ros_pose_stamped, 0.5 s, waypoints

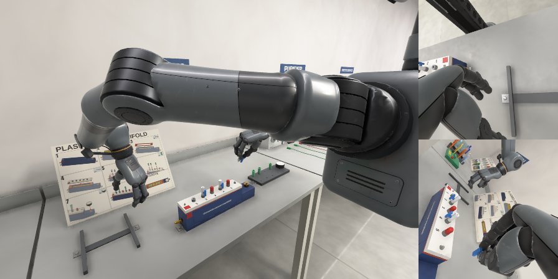R 484 71 193, 36 24 -90, 18 93 32, 1, tips 17 38 123, 24 54 124, 6 56 124, -14 43 56. L 526 515 133, 37 24 -90, 67 60 44, 72, tips 17 -2 124, 28 -91 125, 6 -91 125, -13 -41 67. Base. Camera -87 522 491, 84 -44 -30, -47 -88 -2
right_pose: {position: {x: 0.4845, y: 0.0706, z: 0.1926}, orientation: {x: 0.120, y: 0.968, z: 0.143, w: 0.168}}
right_gripper: {position: 0.0007}
right_thumb: {thumb_x: 0.0168, thumb_y: 0.0378, thumb_z: 0.1228}
right_index: {index_x: 0.0241, index_y: 0.0538, index_z: 0.1243}
right_middle: {middle_x: 0.0056, middle_y: 0.0562, middle_z: 0.1240}
right_ring: {ring_x: -0.0135, ring_y: 0.0427, ring_z: 0.0564}
left_pose: {position: {x: 0.5264, y: 0.5151, z: 0.1332}, orientation: {x: 0.406, y: 0.885, z: 0.190, w: 0.124}}
left_gripper: {position: 0.0719}
left_thumb: {thumb_x: 0.0169, thumb_y: -0.0022, thumb_z: 0.1238}
left_index: {index_x: 0.0276, index_y: -0.0905, index_z: 0.1249}
left_middle: {middle_x: 0.0056, middle_y: -0.0906, middle_z: 0.1248}
left_ring: {ring_x: -0.0131, ring_y: -0.0406, ring_z: 0.0665}
base: {forward: 0.0000, left: 0.0000, turn_left: 0.000}

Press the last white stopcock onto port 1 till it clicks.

right_pose: {position: {x: 0.4500, y: 0.2641, z: 0.1826}, orientation: {x: 0.124, y: 0.990, z: 0.056, w: 0.037}}
right_gripper: {position: 0.0000}
right_thumb: {thumb_x: 0.0189, thumb_y: 0.0548, thumb_z: 0.1164}
right_index: {index_x: 0.0232, index_y: 0.0437, index_z: 0.1203}
right_middle: {middle_x: 0.0056, middle_y: 0.0469, middle_z: 0.1192}
right_ring: {ring_x: -0.0134, ring_y: 0.0428, ring_z: 0.0563}
left_pose: {position: {x: 0.5264, y: 0.5150, z: 0.1333}, orientation: {x: 0.406, y: 0.885, z: 0.189, w: 0.124}}
left_gripper: {position: 0.0722}
left_thumb: {thumb_x: 0.0170, thumb_y: -0.0023, thumb_z: 0.1238}
left_index: {index_x: 0.0277, index_y: -0.0907, index_z: 0.1249}
left_middle: {middle_x: 0.0056, middle_y: -0.0908, middle_z: 0.1248}
left_ring: {ring_x: -0.0133, ring_y: -0.0406, ring_z: 0.0666}
